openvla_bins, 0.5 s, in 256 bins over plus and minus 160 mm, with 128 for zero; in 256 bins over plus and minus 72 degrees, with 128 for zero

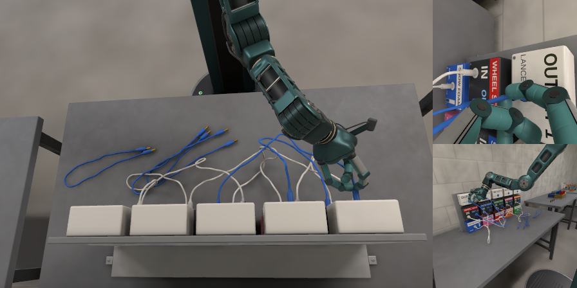R 324 96 726, 53 81 26, -49 54 -68, 16, tips 0 29 106, 9 5 147, -8 5 147. Base. Camera 1799, -11 -32 -94

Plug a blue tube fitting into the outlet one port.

128 143 122 128 128 128 37 128 128 128 126 127 125 131 126 124 128 128 128
